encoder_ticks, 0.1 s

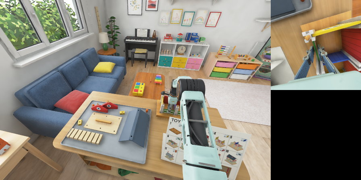R joints -4 69 -6 58 7 53 86, 677 6 72, 0 0 -100, 100 2 0, 17. Torso joints 443. Base. Camera 3 154 810, 75 17 -63, 22 -98 0
2008,2832,1978,2712,2129,2654,3021,17,443,0,0,2048

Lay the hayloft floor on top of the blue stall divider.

2007,2810,1976,2722,2129,2666,3021,17,443,0,0,2048
